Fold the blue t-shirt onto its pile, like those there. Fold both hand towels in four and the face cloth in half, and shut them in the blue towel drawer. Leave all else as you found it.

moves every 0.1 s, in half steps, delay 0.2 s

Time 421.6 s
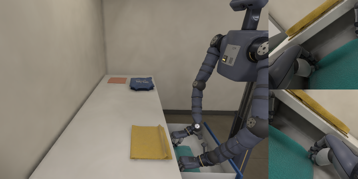C522 R570696463464593489407463494002t516539624i523557627m503555625r487554622l471556610e624599518 L569696417464592514592538492005t516463624i522444627m504444626r487443622l471442610e630591378

Rt500492500i499506499m500505500r500506500l501504499 Lt500507500i500491499m500495500l501498499
Rt500498500i500501500m500500501l501501499 Li500498500
Rt500500501r500502500 Li500501500m500502500
hold
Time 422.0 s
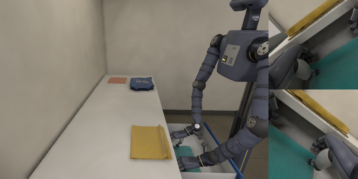C522 R570696463464593489407463494029t515525624i521569625m504569625r488567622l472569610e624599518 L569696417464592514592538492029t515474624i521431625m504431625r488433621l472431610e630591378

Li500501500m500501500
Rt500501500
hold
Rt501501500 Lt500500501
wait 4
Rt500493500i500505501m500505500r500505500l500505500 L500498498t500506500i500496500m500495500r500495500l500495500
R500496500t500492500 L500496498t500507500
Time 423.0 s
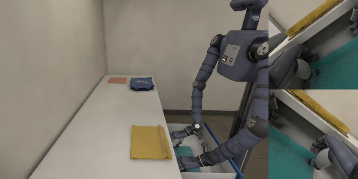C522 R570696463464593489407463494026t515527625i521568625m504568626r488568622l473570609e624599518 L569696417464592514592538492027t515474625i521432625m504433625r488432621l472430609e630591378

R502492498t500492500e506504513 L500492500i500496500
R502488498e504506519 L502488500500500498500t500504499
R504484501500500498500t500498500e499502524 L502484498
R502480500t500502500e492500529 L504480499499500496500t500500499
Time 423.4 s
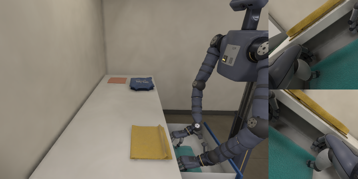C522 R571695462464593489407463494039t515519624i521572626m504572626r488573622l472574609e625600521 L569695417464592514593537492038t515480625i521428625m504428625r488427621l472426609e630590376

R504474499499500496500 L504474499499500496500t500498500
R504470499499500496500 L506468499499500494500
R508460500499500494500m500502500 L508458500501500494500
R512448500500500492500m500505500 L512448500499500494500m500495500
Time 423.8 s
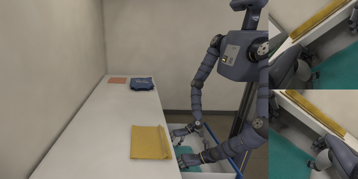C522 R573690462467594489406467494035t515521624i521573626m504568625r488572622l472574609e623600528 L571690417468594513594533492035t515480624i521428625m504431625r488427621l472426609e631586371

R516442501500500490500m500506500 L516442499500500490500
R518442500500500488500e483490546 L518442500500500488500m500498500
R514438501500500488500m499500500e480486541 L513440496500500488500m500500501e496452456
R509438504500500488500m500499500e482484541 L509438494500500488500m500501500e492450460
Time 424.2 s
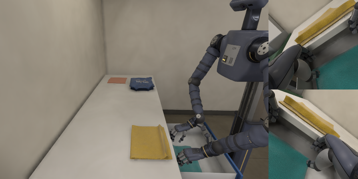C522 R576678462474596489404473495038t515521624i521573626m504574625r488573622l472575609e620598538 L575678417474596513596527492037t515479624i521428625m504427625r488427621l472426609e632578361

R506438511498500487500e482484541 L504436489500500488500
R505438517498500487500e481482543 L503438484500500488500
R502438521500500490500e484482542 L502440480500500490500
R502442523500500490500e484482538 L502442478500502490500
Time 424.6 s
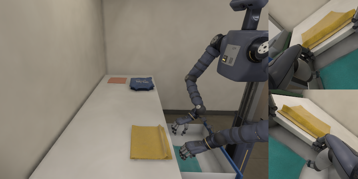C522 R578665465483598489402482495037t515521624i521573626m504573625r488573622l472575609e616594548 L576665414483598513598518492037t515479624i521428625m504428625r488427621l472426609e631567352

R502448521500500492500e487482534 L500448480500502490500
R500456518500500492500e488484528 L498456481500500492500
R500476510 L498474489
R499492504
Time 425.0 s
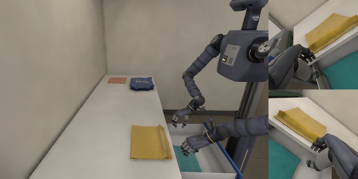C522 R579655468488599488401488495037t515521624i521573626m504573625r488573622l472575609e614592554 L577655410489599513599512492037t515479624i521428625m504428625r488427621l472426609e632558347

hold
hold
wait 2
R495498497502492500500t500501500i500499500m500499500r500499500l500499500 L487494504498508500500t500502500i500498500m500498500r500498500l500498500
R489494496504486503500 L474488509498516500500
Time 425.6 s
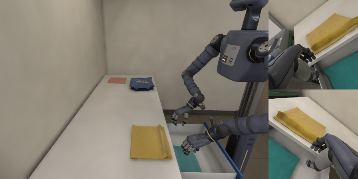C522 R579653469490599488401489495037t515521624i521573626m504573625r488573622l472575609e613590556 L576653409490599513599511492037t515479624i521428625m504428625r488427621l472426609e632555346

R484492497505482503500m500499500 L463484513498520502500l500498500
R485492495508478502500 L458484514496524501500
R483490493507476504500 L454482517496528501500
R479490492507474504500 L449480519496530501500
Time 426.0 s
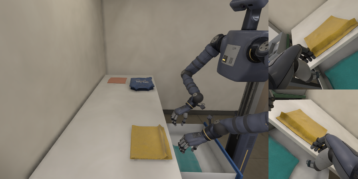C522 R576651469489599491402488484035t515522624i521572626m504572625r488572622l472574609e609588557 L571650411491599512597511480040t515481624i521426625m504426625r488425621l472424609e628554346

R477492491507470504500e467470504 L447482520496532501500
R477490491509468506500e465468503 L447484522496532501500
R477492491509468506500e467470502 L444486524496534501500
R478494489509468504500 L444488524496534501500
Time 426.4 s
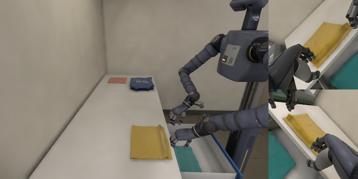C522 R573650467488599494407487466035t515522624i521572626m504572625r488572622l472574609e605584557 L561647415493599511591511460040t515481624i521426625m504426625r488425621l472423609e621551348

R478494489509470506500 L446488524498532502500
R479494492507470505500 L448490524498532502500
R479496492507470505500 L451490523496530501500
R479496492507472505500 L455492522496528501500
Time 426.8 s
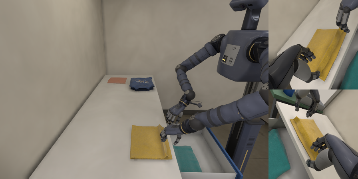C522 R567648465485599498420486442035t515522624i521572626m504572625r488572622l472574609e597576557 L548644420495599509577510437040t515481624i521426625m504426625r488425621l472423609e603543357

R483496493507474505500 L459494520496526501500
R485498493507478504500 L464496517498522502500
R487498493505482503500e477474491 L471498515498518502500
R489498496504484503500 L479500512498516502500
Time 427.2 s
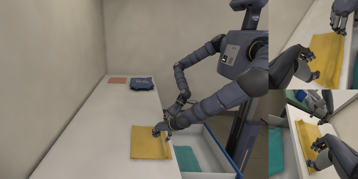C522 R563648463481598500434487426035t515522624i521572626m504572625r488572622l472574609e592571556 L538643425495600507562509422040t515481624i521426625m504426625r488425621l472423609e592537366

R495500497502490502500 L486498509
hold
L500500500500500500500
hold
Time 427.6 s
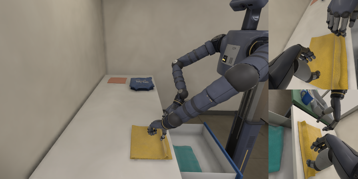C522 R561648462479598501441488420035t515522624i521572626m504572625r488572622l472574609e589568555 L534643427495600507554509416040t515481624i521426625m504426625r488425621l472423609e588537370

hold
hold
R500498500 L502498500
L502498500
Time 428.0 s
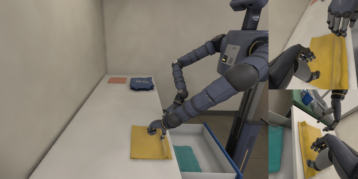C522 R561648462479598501441488420035t515522624i521572626m504572625r488572622l472574609e590568555 L534643427495600507554509416040t515481624i521426625m504426625r488425621l472423609e588537371

Re496502501 Le501502496
Re493506503 Le501504496
Re495508505 Le501502496
R500498500e495508505 Le498500498
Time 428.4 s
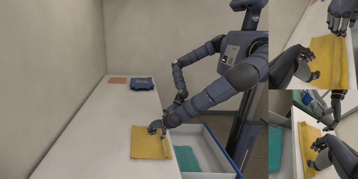C522 R561648462479598501441488420035t515522624i521572626m504572625r488572622l472574609e589569555 L535643427495600507554509416040t515481624i521426625m504426625r488425621l472423609e589537370

Re493508505 L500498500e498500498
Re491510506 Le499500496
Re491512506 Le499502496
Re493514507 Le500502498
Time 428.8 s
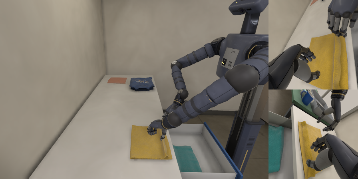C522 R561647462479598501441488420035t515522624i521572626m504572625r488572622l472574609e587571556 L535642427495600507554509416040t515481624i521426625m504426625r488425621l472423609e588537369

Re491512506 Le500500498
R500498500e491514506 Le500502498
Re491516506 Le500502498
Re491516506 Le502502500
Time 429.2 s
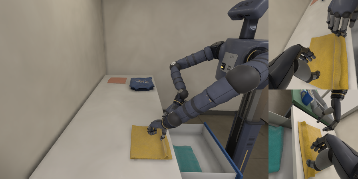C522 R561647462479598501441488420035t515522624i521572626m504572625r488572622l472574609e586574558 L534642427495600507554509416040t515481624i521426625m504426625r488425621l472423609e589538368

Re491516506 Le502502500
Re491516506 Le504502501
Re491516504 Le507506497
Re491516504 Le509512494
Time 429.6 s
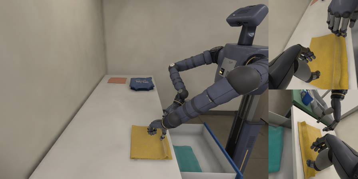C522 R561647462479598501441488420035t515522624i521572626m504572625r488572622l472574609e584578559 L535642427495600507554509416040t515481624i521426625m504426625r488425621l472423609e589538368

Re491514504 Le512514490
Re491514504 Le512516490
Re491514504 Le512516490
Re493516503 Le512518492
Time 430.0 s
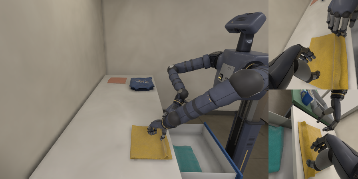C522 R561647462479598501441488420035t515522624i521572626m504572625r488572622l472574609e582581560 L535642427495600507554509416040t515481624i521426625m504426625r488425621l472423609e592541366

Re493514503 Le512516492
Re493514503 Le511516494
Re493514503 Le513518494
Re493516503 Le514520493
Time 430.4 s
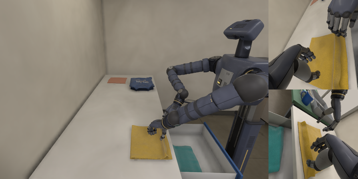C522 R561647462479598501441488420035t515522624i521572626m504572625r488572622l472574609e581583561 L535642427495600507554509416040t515481624i521426625m504426625r488425621l472423609e594544365

Re495514503 Le513520494
Re495514503 Le513518494
Re496514501 Le513518496
Re496512501 Le513520496
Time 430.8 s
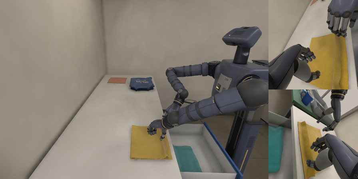C522 R561647462479598501441488420035t515522624i521572626m504572625r488572622l472574609e579588561 L534642427495600507554509416040t515481624i521426625m504426625r488425621l472423609e598549363

R500500500e496512501 Le513520496
Re496512501 Le513520498
Re498512502 Le511518498
Re498510502 L500502500e509516498
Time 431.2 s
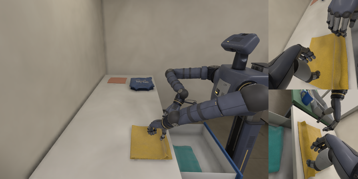C522 R561647462479598501441488420035t515522624i521572626m504572625r488572622l472574609e578590562 L534642427495600507554509416040t515481624i521426625m504426625r488425621l472423609e601553362

R500500500e498508500 Le506512499
Re498508500 Le506512499
R500502500
Re500504500 Le504508501
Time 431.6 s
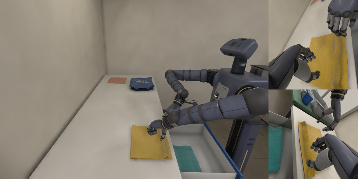C522 R561647462479598501441488420035t515522624i521572626m504572625r488572622l472574609e578592562 L534642427495600507554509416040t515481624i521426625m504426625r488425621l472423609e602556362

hold
hold
hold
hold
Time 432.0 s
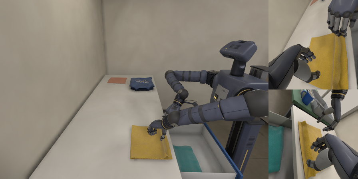C522 R561647462479598501441488420035t515522624i521572626m504572625r488572622l472574609e578593562 L534642427495600507554509416040t515481624i521426625m504426625r488425621l472423609e603557362

R497504493502490500500 L485504513498510502500e482520507
R495506485505480503500 L466506526496520501500e467536514
R490508480507474505500 L455510534493526503500e455550522
R488510479507472505500 L448512537493528505500e449552531
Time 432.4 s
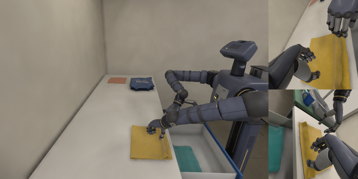C522 R560648461478597501447489416035t515522624i521572626m504572625r488572622l472574609e578592561 L531643430495600506548507413040t515481624i521426625m504426625r488425621l472423609e599560363

R488512477507470504500 L446516538491530504500
R491512476507468504500 L443518540493532505500
R491514476507470505500 L443522540495532505500
R491514476507472505500 L444524534495528505500
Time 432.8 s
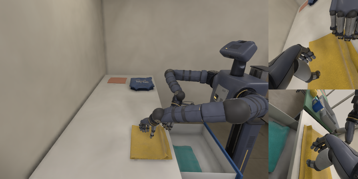C522 R558650456475597501465492407035t515522624i521572626m504572625r488572622l472574609e577590558 L521645437493600501530503405040t515481624i521426625m504426625r488425621l472423609e591568369

R490516478507476504500 L449526529495526505500
R492514480505478503500 L456528526497522504500
R493514482505480503500 L461530523499520504500
R495514485504484503500 L466528520499516504500
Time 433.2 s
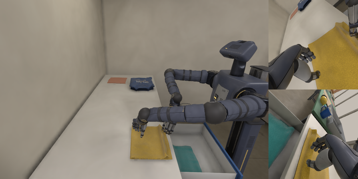C522 R555654451471596501486497401035t515522624i521572626m504572625r488572622l472574609e575587552 L508652444491600500507500400040t515481624i521426625m504426625r488425621l472423609e578581386

R494512489504488501500 L473526513499512504500
R498510491504492501500 L480522508500508502500
R499504496 L489512504500504502500
R500502498
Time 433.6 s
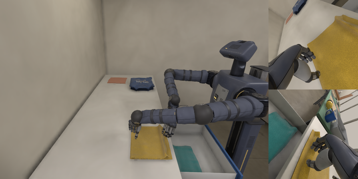C522 R554656448470595502496500400035t515522624i521572626m504572625r488572622l472574609e574586548 L502657447489599501497500400040t515481624i521426625m504426625r488425621l472423609e574589397

hold
L502500500500500500500
R500500500
R500506500 L500504500
R498512502 L500508500
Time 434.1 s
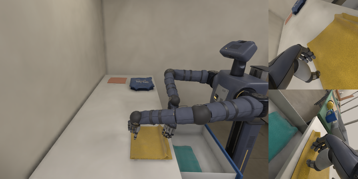C522 R554656448469595502496500400035t515522624i521572626m504572625r488572622l472574609e574586547 L502658448488599501497500400040t515481624i521426625m504426625r488425621l472423609e574589398

R496514501498498500500 L500510500498500498500
R494516501 L500512500
R492516500 L500512500
R490516500 L500512500
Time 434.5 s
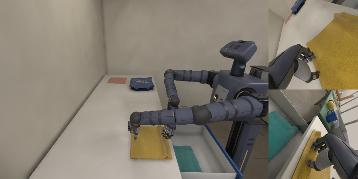C522 R554659448470595501497500400035t515522624i521572626m504572625r488572622l472574609e574588548 L502659448489599500497500400040t515481624i521426625m504426625r488425621l472423609e574591399

R488514500 L502510500
R485514501 L502510500
R484510501e499496496 L502510500
R485508501 L502508502
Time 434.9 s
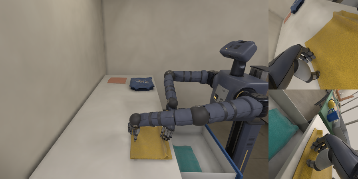C522 R551662448470595501497500400035t515522624i521572626m504572625r488572622l472574609e574590547 L502662448489599500497500400040t515481624i521426625m504426625r488425621l472423609e574592399

R486506499 L500506500
R488506500 L500506500
R490506500
R492504500 L500502500
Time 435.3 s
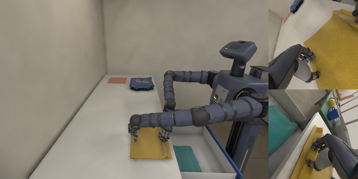C522 R548664448470595501497500400035t515522624i521572626m504572625r488572622l472574609e573590546 L502664448489599500497500400040t515481624i521426625m504426625r488425621l472423609e574593400

R496502501 L500502500
hold
hold
hold
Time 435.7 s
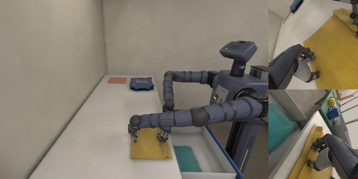C522 R546665448470595501497500400035t515522624i521572626m504572625r488572622l472574609e573590545 L502664448489599500497500400040t515481624i521426625m504426625r488425621l472423609e574594400

Ri499499499
R500502500 L500500500
R500504500 L500504500
R498506500 L500506500
R498506500i501501501 L500506500
R498508500 L500506500
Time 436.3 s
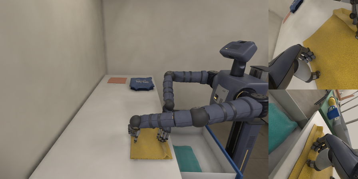C522 R546665448470595500497500400034t515522624i520571625m504572625r488572622l472574609e573590545 L502665448489599500497500400040t515481624i521426625m504426625r488425621l472423609e574594400

L498508500
L498508500
Rt499501500
hold
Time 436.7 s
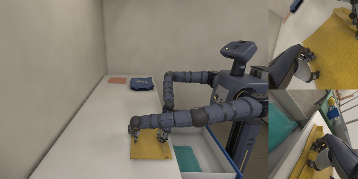C522 R546666448469595500497499400034t515522624i521570625m504571625r488572622l472574609e573591545 L502666448489599500497500400040t515481624i521426625m504426625r488425621l472423609e574595401

Lt500499501i500500501
Ri500502500
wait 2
R500506500t501500500 Li500499500
R504506501i501502500
R508506502
R510506500 Lt500500499
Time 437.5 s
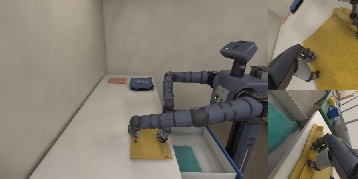C522 R546666448469595500497499400034t514523624i521571625m504571625r488572622l472574609e573591545 L502665448489599500497500400040t515481625i521426626m504426625r488425621l472423609e574595400

R510506500i500502501
R510508500
R510508500t502500500 Li500499500
R510510500502500500500i501501500
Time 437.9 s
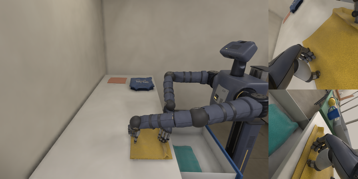C522 R548666448469595500497499400034t514523624i521572626m504571625r488572622l472574609e573591546 L502666448489599500497500400040t515481624i521426626m504426625r488425621l472423609e574595400

R510510500 Lt500499500
R512510500i501500500
R512510502 L500508500
R512510502t503499500
